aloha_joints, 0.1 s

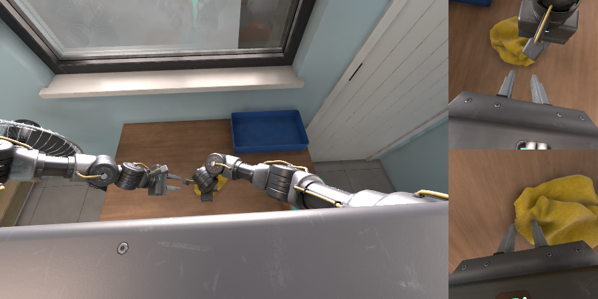R joints 31 -6 -74 59 -59 -58 38, 344 60 17, 3 3 -100, 100 0 3, 31. L joints 60 46 -122 106 -9 -12 36, 366 182 115, 11 -57 -81, -99 0 -13, 32. Torso joints 938. Base. Camera 115 -3 855, 48 -3 -88, -6 -100 0
[1.041, 0.804, -2.128, 1.844, -0.151, -0.211, 0.621, 0.29, 0.543, -0.104, -1.296, 1.038, -1.030, -1.004, 0.657, 0.28, 0.938, 0.000, 0.000, 0.000]

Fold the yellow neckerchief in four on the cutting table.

[1.041, 0.804, -2.128, 1.844, -0.151, -0.211, 0.621, 0.29, 0.544, -0.106, -1.304, 1.026, -1.013, -0.995, 0.645, 0.28, 0.938, 0.000, 0.000, 0.000]
